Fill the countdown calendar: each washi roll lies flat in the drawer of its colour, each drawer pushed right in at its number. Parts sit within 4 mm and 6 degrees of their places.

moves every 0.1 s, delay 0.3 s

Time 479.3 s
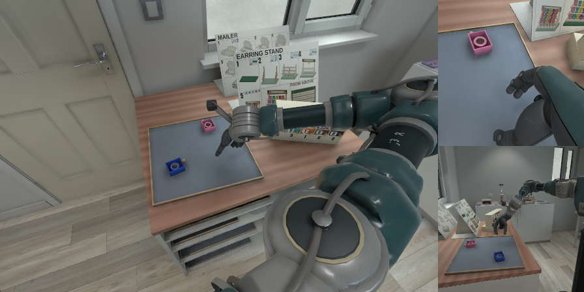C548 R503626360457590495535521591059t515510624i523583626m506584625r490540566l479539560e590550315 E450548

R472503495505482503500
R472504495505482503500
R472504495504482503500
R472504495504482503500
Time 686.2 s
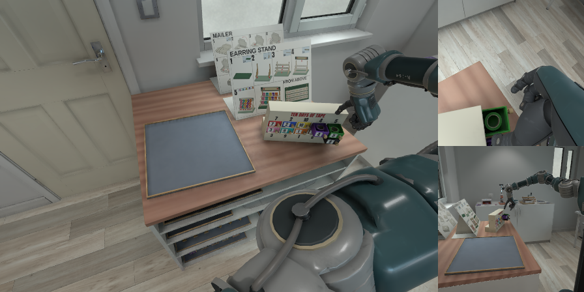C548 R613607376495592539571531437048t515504624i515590626m506544574r490540566l479539560e600530294 E450548

R495496502501517507500
R494500503502517506500
R495504503502518506500
R496506503502518506500
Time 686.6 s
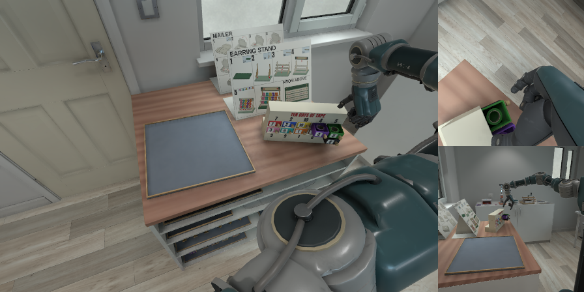C548 R612603377496592540549537421049t515503624i515590626m506544574r490540566l479539560e599533297 E450548

R496508502503517506500
R497509501503517506500
R497509500503517506500
R497509500504516505500
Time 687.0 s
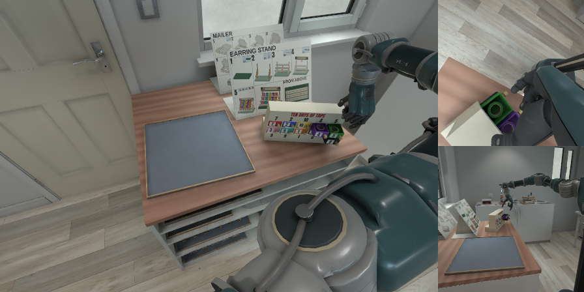C548 R611605379498590543524542413049t515503624i515590626m506544574r490540566l479539560e599536300 E450548

R498507499503512504500
R498504499502507502500
R498501499501503501500
hold
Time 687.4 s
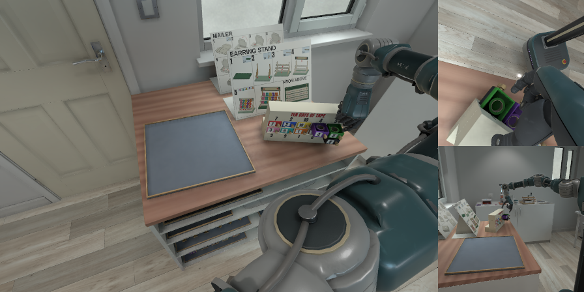C548 R610609380502588547499547412049t515503624i515590626m506544574r490540566l479539560e599538300 E450548

R499499499500500500500
hold
hold
hold
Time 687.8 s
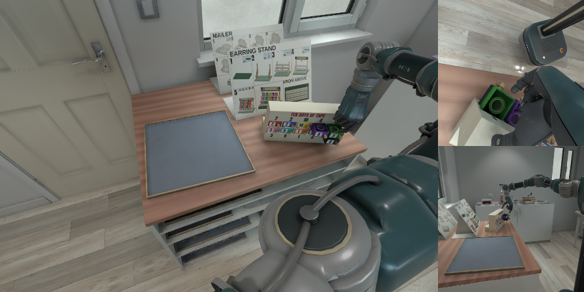C548 R610610380503587549492549413049t515503624i515590626m506544574r490540566l479539560e599538299 E450548

R499503500501500500500
R498508499503500499500e502507499
R498511498506500499500
R499511497508500499500
R500512497509500499500
R499513498508500500500t500504501
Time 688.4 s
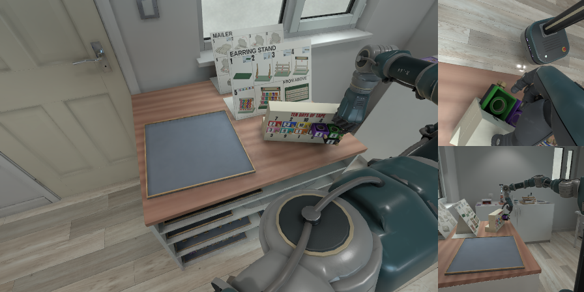C548 R609612380504586551492551415049t515503624i515590626m506544574r490540566l479539560e600539299 E450548

R499513498507500500500t501506501
R499512499505500500500t501509501
R499508501504499499500t502513501
R498503503503499499500t502515501
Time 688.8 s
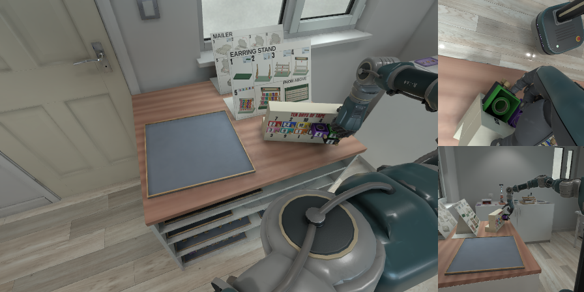C548 R610615380505578563492563423056t514496624i515590626m506544574r490540566l479539560e603540293 E450548

R498501503502500500500t503517501
R499500503501500500500t502517501
R499500502501499499500t502516501i500497500
R499500502502498498500t503516500i501495500
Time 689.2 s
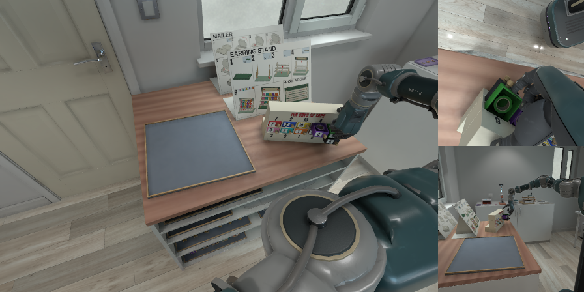C548 R610616381505572570493570429056t514497624i515592625m506544574r490540566l479539560e605539289 E450548

Rt503516500i501493500
R499501501i500492501
Rt502514500i500491501
Ri501490501
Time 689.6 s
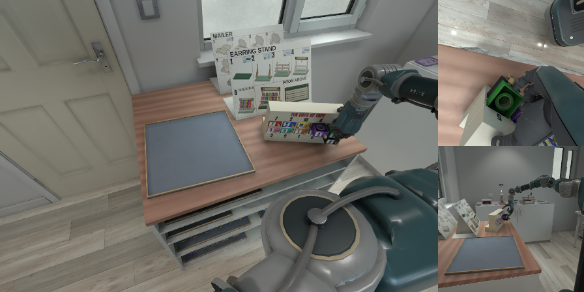C548 R610615381505569572496572431053t515502624i515595624m506544574r490540566l479539560e605539287 E450548

Rt502514501
Ri501490502
R499503501502501500500i500490502
R499504502504501500500i500490501
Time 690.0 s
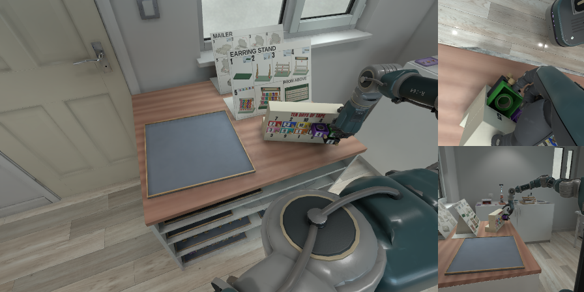C548 R610615382505569572496572431051t515503624i515593624m506544574r490540566l479539560e605539287 E450548

R499504502504500499500i500490501
R499504503504500499500t502514500
R499503503504500500500
R499503502503500500500t502514500i501492500
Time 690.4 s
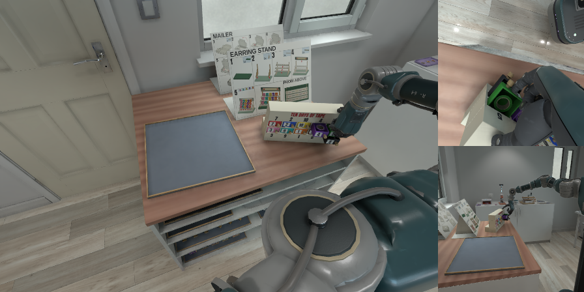C548 R610615382505567574495575434049t515503624i515590626m506544574r490540566l479539560e605539286 E450548

R499503502i501493500
hold
hold
R499500501494500500500i500495500
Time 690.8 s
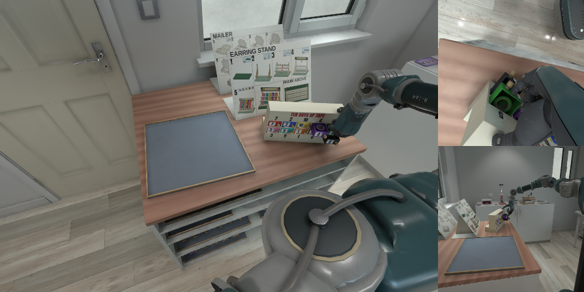C548 R610615383505563578496578437047t515504624i515588626m506544574r490540566l479539560e606539285 E450548

R499497501489500501500
R499493502486500501500t502512500i500497500
R499490502485500501500
R499489501486500501500t502508500i500501500
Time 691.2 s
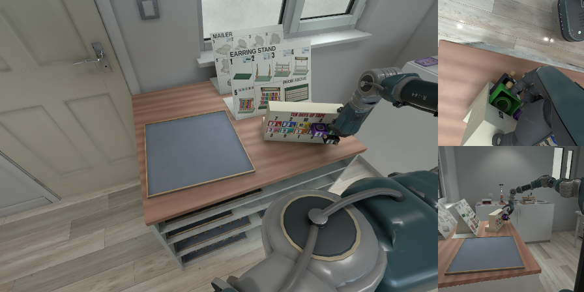C548 R610615383505566575496575434045t515505624i515587626m506544574r490540566l479539560e606539286 E450548

R498489500488500501500t501504500i500497500
R498492498492500500500t500503500i500496500
Rt500506499i501491499m500500497r500500498l500500498
R499498499499500500500t500497500i500501500m500499500r499500500l501500500
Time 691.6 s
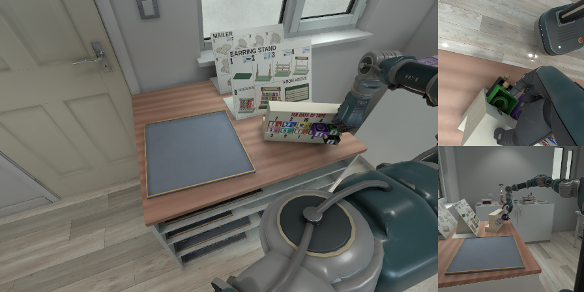C548 R610611382504579561495561421036t516513624i515585626m506544574r490540566l479539560e602538293 E450548

R499498499t500495500i500503500m500500501l500500501
R499499499499500500500r500500501l500500501
R499499499
Rt500497500i500502500
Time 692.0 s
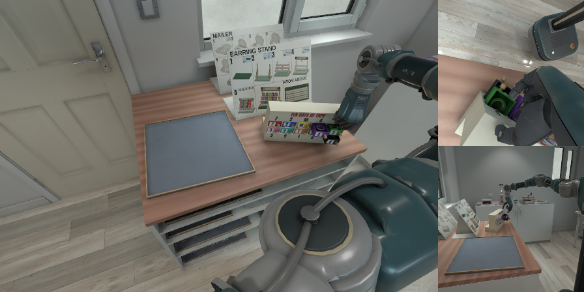C548 R610610382504582556495557418032t516515624i515580625m506543573r490540565l479539559e601538296 E450548

hold
hold
hold
hold
R498503499501500500500
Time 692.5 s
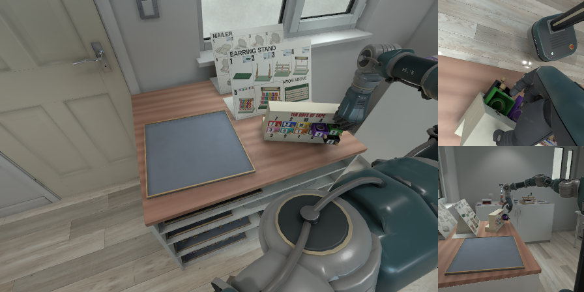C548 R610610382504583556495556417040t515509624i515584625m506544575r490540566l479539560e600538297 E450548

R498507499503500500500
R499511498506501499500e505508491
R499512497509501499500e507507487
R498513496511500499500t500501500
R498515497510499499500t500504500
R499514498508500500500t500508501
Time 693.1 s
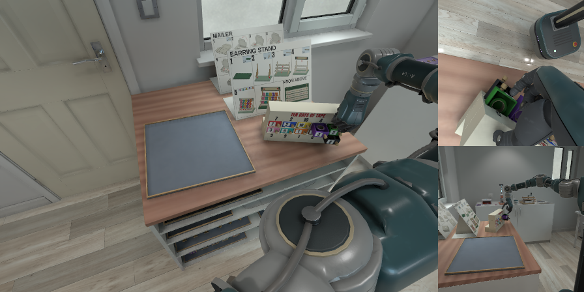C548 R610612382505580559495560420041t515508624i515584625m506544575r490540566l479539560e602539294 E450548

R499513499506500500500t500512501
R499509501504500500500t500515501
R498504502503500499500t501519501
R498501503502500499500t501522500
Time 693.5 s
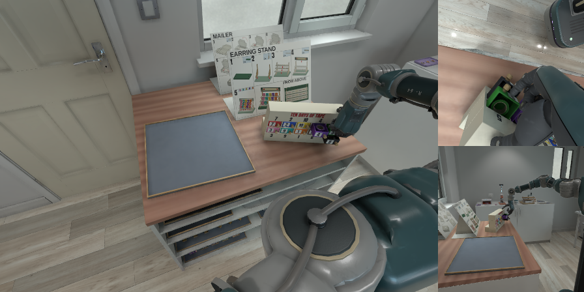C548 R610616382505569572495572431050t515499624i515584625m506544575r490540566l479539560e605539288 E450548

R498500503501499500500t502523500
R498501502501499500500t502523499
R498501502502500500500t502523499i500496500
Rt502523499i500494500
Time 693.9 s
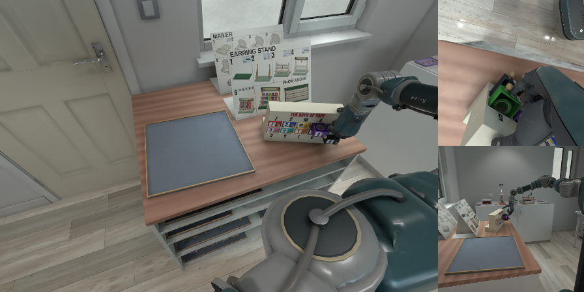C548 R610616382506563577496578437050t514500624i515586625m506544575r490540566l479539560e606539285 E450548

Rt502523499i500492501
Rt502523499i500491501
Rt501524498
Rt501524498i500490500
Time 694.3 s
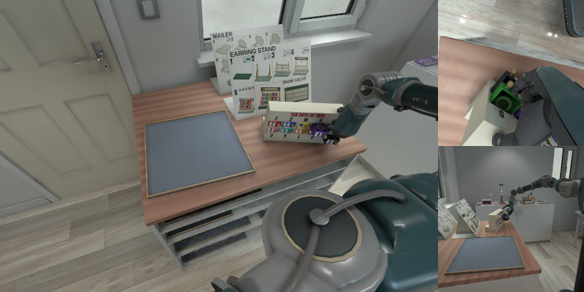C548 R610616383505561579496579439047t515505624i515589625m506544575r490540566l479539560e606540284 E450548

Rt501525498i500490500
R498504500501500500500i500489500
R498504501503500499500t502526498
R498504501504500499500i501489500
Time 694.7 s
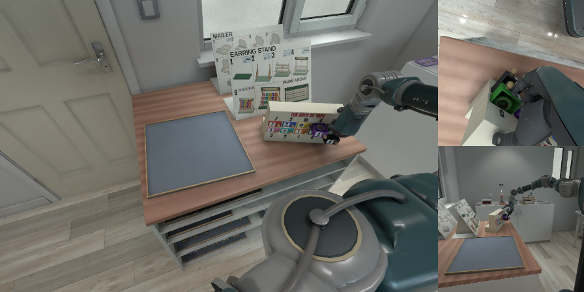C548 R610615383505561579496579439045t515506624i515588625m506544575r490540566l479539560e606540284 E450548

R498505502504500500500t502526497i501489500
R498505502505500500500t502526497i501488500
R498505502506500500500
R498505502506500499500t503526497i501488500
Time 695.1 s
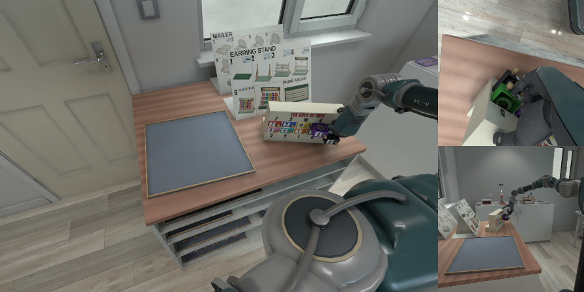C548 R610615383506557582496582443043t515507624i514587625m506544575r490540566l479539560e607539283 E450548

R499505502505500499500i501488499
R498504501504500500500
R498504501
hold
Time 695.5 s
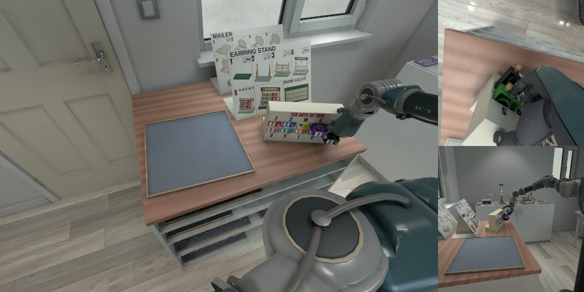C548 R610616384506550586497587450041t514509624i515585625m506544575r490540566l479539560e607540280 E450548

Ri500492500
Rt503525496
R499502501497500500500i500493500
R499500502490500500500t504524497
R499496503484500501500i501494500
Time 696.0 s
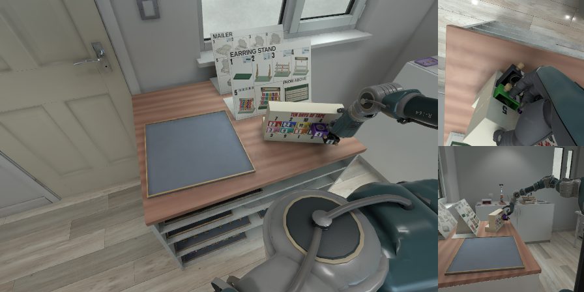C548 R610616385506546588497589454039t515510624i515582625m506544575r490540566l479539560e608541279 E450548

R499491503482500501500
R499488503483500501500t503519497i500499500
R499488501484500501500t503513498i499504500
R499489499486500501500t503512498i500503500
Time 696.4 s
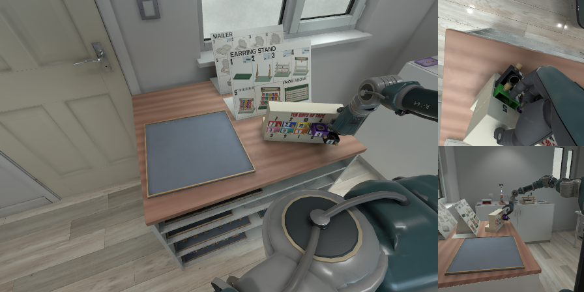C548 R611614385506556583496583444032t515514624i515578625m506544575r490540566l479539560e607539284 E450548

R499493499489500501500t502507499i500503500e493505519
R498496501491500501500t501500500
R498498503492500500500t500495501
R499498503492500500500t499492501
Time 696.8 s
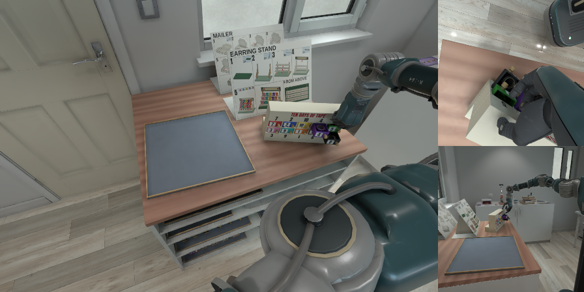C548 R610610385505572569495569428018t518528622i515579625m506544575r490540566l479539560e603537291 E450548

R499498503492500500500t498486502i500502500
R498499502493500500500t497486501
Rt498489501
hold
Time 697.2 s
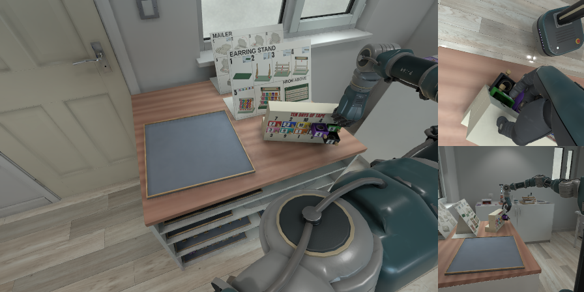C548 R610609386504581559495559420021t518526623i515580625m506544575r490540566l479539560e600539298 E450548

R500499498500500500500t499498500
hold
hold
R499504500502500500500
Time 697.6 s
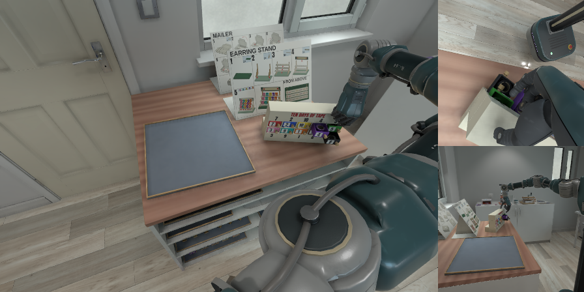C548 R610609386504584554495554416036t516512624i515582625m506544575r490540566l479539560e598540302 E450548

R499508499504500500500
R499511498507500499500
R499513497510500499500
R499514496511500499500
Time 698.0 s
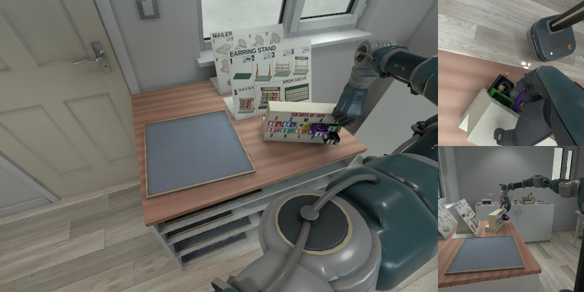C548 R610610386504584555495555416036t515512624i515582625m506544575r490540566l479539560e598540302 E450548

R499516497511500500500
R499515498509500500500t501507501
R498513499506500499500t502511501
R498509501505500499500t502515501
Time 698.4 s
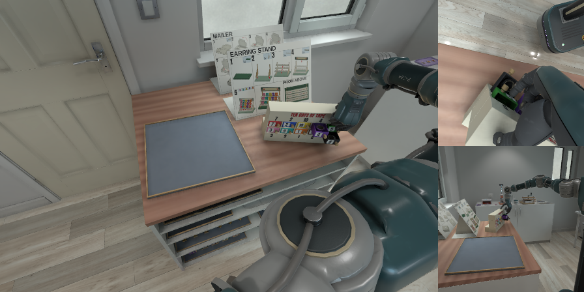C548 R611614386505575565495566425043t514505624i515582625m506544575r490540566l479539560e602539296 E450548

R498504503504500500500t502520500
R499502503502500500500t502522500
R499501503501500500500t503523500
R498501502502500499500t503523499
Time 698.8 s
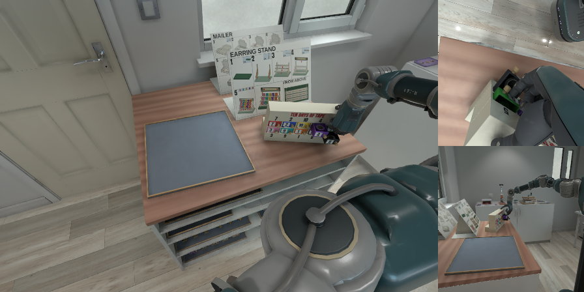C548 R611617386506565575496576435050t514499624i515582625m506544575r490540566l479539560e604539290 E450548

R498502502502500499500t503523499i500497500
R499503501501500500500t503523499
Rt503523498i500493500
Rt503524498
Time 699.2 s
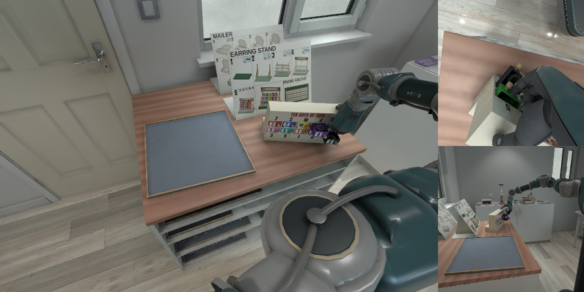C548 R611616387506561579496579439045t514505624i515586625m506544575r490540566l479539560e605539288 E450548

Rt503524498i500491501
Rt503525498i500491501
Rt503526497i500490500
Rt504526497i501490500
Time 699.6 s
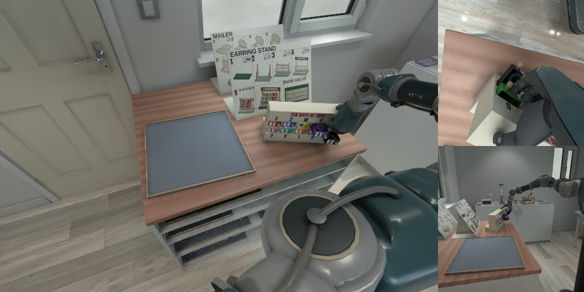C548 R611615387506560580496580441043t514507624i515587625m506544575r490540566l479539560e605539288 E450548

Rt504527497i501489500
R498504500
Ri501488500
Rt504528496i501488499
Ri501488499
Ri501487499
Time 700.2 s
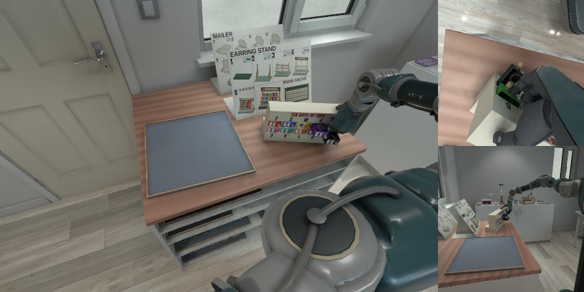C548 R611615387506560580496580441042t514508624i515585626m506544575r490540566l479539560e605539288 E450548

Rt504529496
R499504500500500500500
R498505501502500500500i501486499
R498505501504500499500t504529496
R498505502505500499500t504530496i501486499
R499506502505500500500i500486499e502506496
R499506501505500500500i500486499e502507497
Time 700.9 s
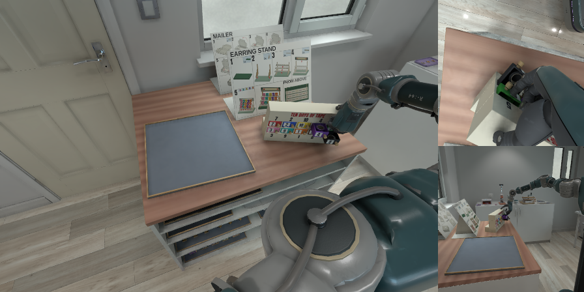C548 R611615388506557582496582443041t515508624i515584625m506544575r490540566l479539560e605539287 E450548

R499506502505500500500t504529495i500486499e502507497
R499506502506500499500t505529495
R499506501505501499500
R499505501t505529495i501490499
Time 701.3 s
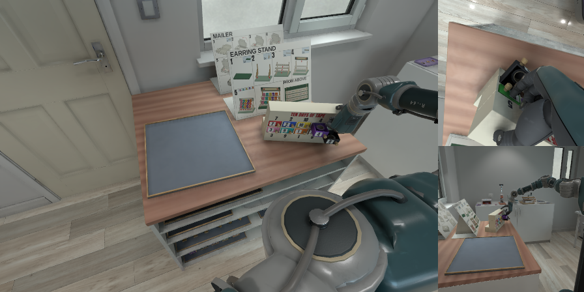C548 R611615389506550587497587450038t515510624i515580625m506544575r490540566l479539560e606540285 E450548

hold
Ri502491500
hold
R499504501498500501500i502491500
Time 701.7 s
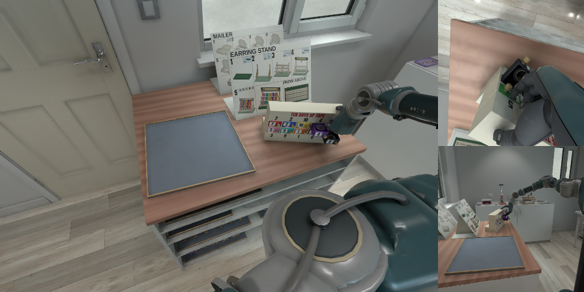C548 R611616389507545589497589455037t515511624i514580625m506544575r490540566l479539560e607540283 E450548

R499503500495500501500t504529495i501492500
R499499500491500501500
R500492501486500501500i501493499
R500487501483500501500i501496499
R499487501484500501500t504523495i501497499
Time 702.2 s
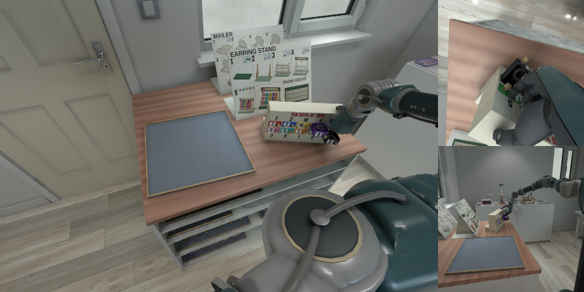C548 R611615389506547588497588453036t516511624i515580626m506544575r490540566l479539560e607540284 E450548

R498488496488500501500t503516496i500499500
R498488488494500500500t502509498i500502500
R498488482497498499500t500501500i499505501
R499490482497494498500t498489503i499506501
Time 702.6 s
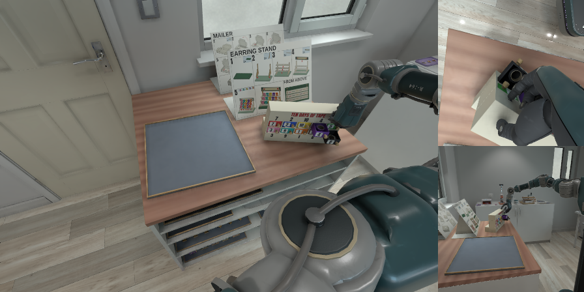C548 R611611388505564577496577436018t518526623i516575625m506544575r490540566l479539560e604538290 E450548

R500494485495489497500t497484503i499501500
R501499489493486496500t497482502i500502499e500502501
R501502492493484495500t498487501i500502500
R500503492493483494500
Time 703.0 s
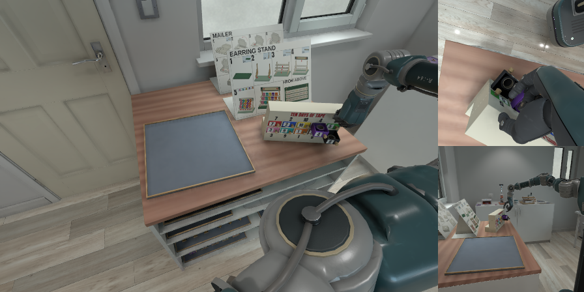C548 R610607383503569572499572431016t519531622i515580626m506544575r490540566l479539560e604535287 E450548

R500502491493483493500t499497500
R499502491494483492500
R499503491494483492500
R499504491494483492500
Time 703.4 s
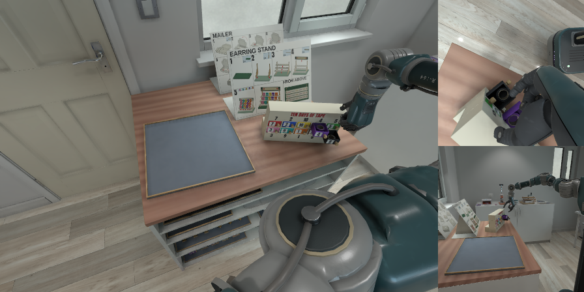C548 R611608378493576564520564426035t516513625i515582626m506544575r490540566l479539560e604534286 E450548

R498505493495483492500
R496506494496483491500e499499503
R495506496496484491500
R493506498497484491500
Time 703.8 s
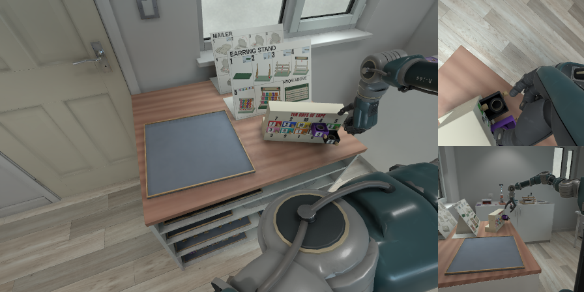C548 R611609374487583555545554429036t515512624i515582626m506544575r490540566l479539560e603531287 E450548

R492507502498483490500
R492506504498483490500
R492505506499483490500
R492504507500484490500
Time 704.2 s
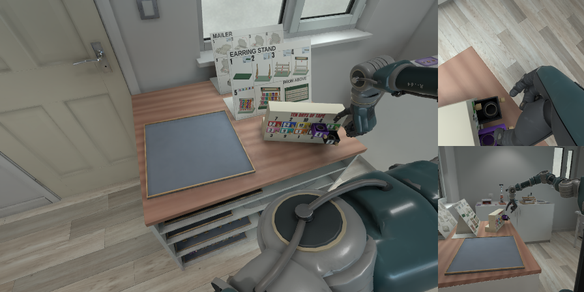C548 R609612372485587546567543440036t515512624i515582626m506544575r490540566l479539560e602530287 E450548

R492504507500484490500e497502508
R492504508501484490500
R493503507502485491500
R494501505502489493500
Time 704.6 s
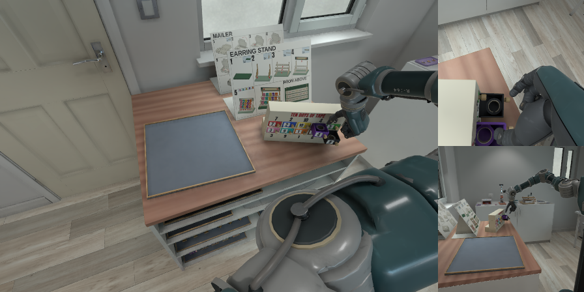C548 R607615375487590541585531458036t515512624i515582626m506544575r490540566l479539560e601528290 E450548

R496500503501493496500
R498500501
hold
hold
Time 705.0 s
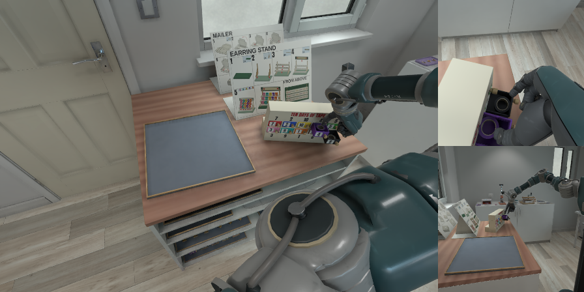C548 R604616378490591540595520478036t515512624i515582626m506544575r490540566l479539560e600527292 E450548

hold
hold
hold
R500499499
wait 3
